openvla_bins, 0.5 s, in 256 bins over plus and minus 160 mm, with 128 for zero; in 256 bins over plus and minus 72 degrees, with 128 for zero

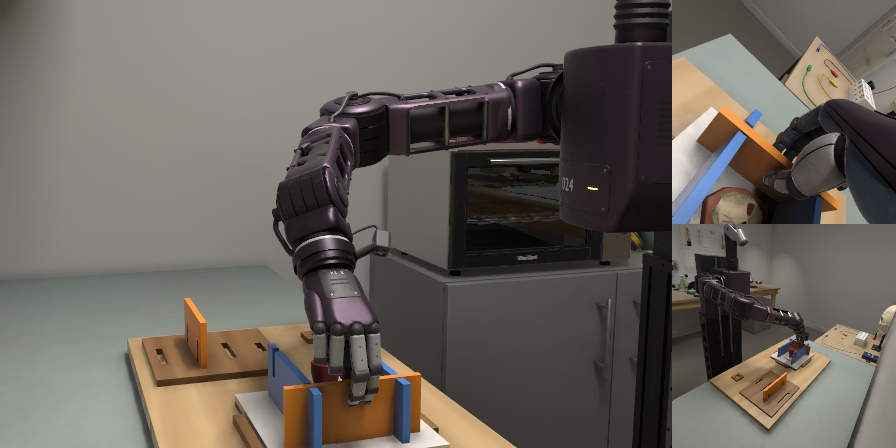R 18 161 775, 0 99 10, 32 10 -94, 13, tips 12 28 105, 20 53 105, 5 53 106, -8 35 50, -18 34 45. Base. Camera 356, 0 -99 -14

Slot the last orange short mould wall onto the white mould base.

126 111 129 128 131 128 61 128 126 127 128 129 128 128 129 128 128 128 130 128 128 129 128 128 128
